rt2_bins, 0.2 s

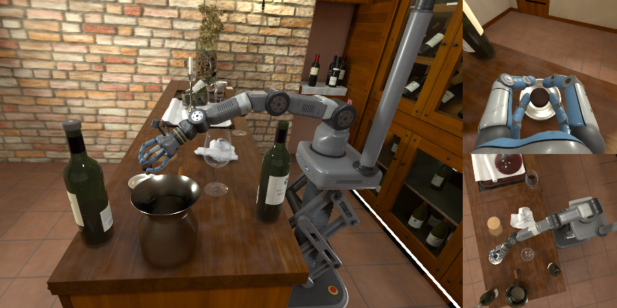R 730 157 1015, 78 36 -52, -4 -79 -61, 33, tips 0 -18 120, 15 0 119, 0 28 123, -29 0 123. Camera 537 888 1432, -11 -88 -46, -99 9 7

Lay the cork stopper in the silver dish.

0 128 128 125 128 128 128 218 128 128 128 128 128 128 128 128 128 128 128 128
